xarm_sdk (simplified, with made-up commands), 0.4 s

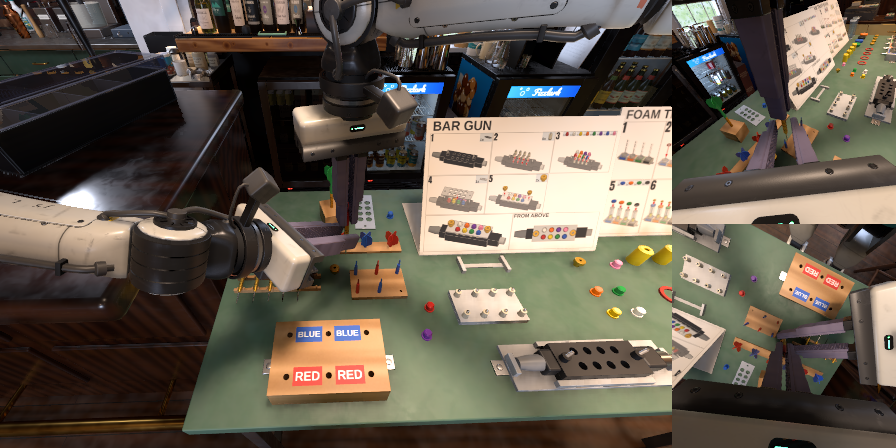R 473 -9 1063, 0 0 -100, -32 95 0, 6. L 468 -5 1021, 59 -64 -50, -73 -68 0, 25. Base. Camera 152 1 1350, 72 1 -69, 2 -100 0
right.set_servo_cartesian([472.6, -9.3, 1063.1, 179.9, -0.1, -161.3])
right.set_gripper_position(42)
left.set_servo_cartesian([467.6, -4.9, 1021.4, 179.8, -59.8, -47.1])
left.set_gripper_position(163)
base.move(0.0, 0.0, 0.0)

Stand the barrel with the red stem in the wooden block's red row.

right.set_servo_cartesian([472.6, -9.1, 1063.1, 180.0, -0.1, -161.3])
right.set_gripper_position(0)
left.set_servo_cartesian([454.7, 8.1, 1024.4, 179.8, -59.8, -47.0])
